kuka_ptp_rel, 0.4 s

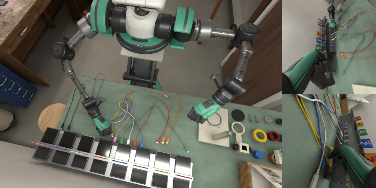R joints 61 49 -81 95 51 -24 -30, 573 -135 -1, 56 -12 -82, 25 97 3, 14, tips 16 27 106, 17 67 107, 6 44 75, -10 40 66, -21 39 60. L joints 96 98 -84 118 108 -56 -56, 441 360 231, 33 16 -93, -42 91 0, 14, tips 17 -27 106, 17 -67 108, 7 -44 74, -10 -40 66, -21 -39 60. Torso joints 264. Base. Camera 673 130 909, -41 -9 -91, -20 98 0

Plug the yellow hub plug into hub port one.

R: PTP_REL {A1 0.08, A2 0.21, A3 0.07, A4 0.30, A5 0.07, A6 -0.14, A7 0.03}
R: GRIP(6.0)
R: SET_thumb({thumb_x 0.1, thumb_y 5.5, thumb_z -0.4})
R: SET_index({index_x 0.4, index_y -6.8, index_z -0.1})
L: PTP_REL {A1 0.03, A2 0.05, A3 0.03, A4 0.12, A5 -0.05, A6 -0.02, A7 0.09}
L: GRIP(14.4)
